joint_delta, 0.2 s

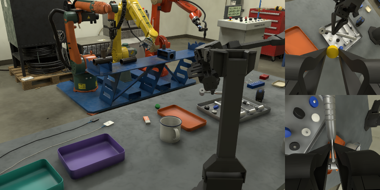R joints 39 32 71 41 72 -3, 394 -40 121, -29 57 -77, -39 66 64, 7. L joints 47 7 94 26 47 165, 356 61 205, 14 -62 -77, -78 -55 30, 23. Camera -165 997 582, 64 -66 -39, -72 -70 1

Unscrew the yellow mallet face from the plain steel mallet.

R467500500428487434493 L530521438434593449490
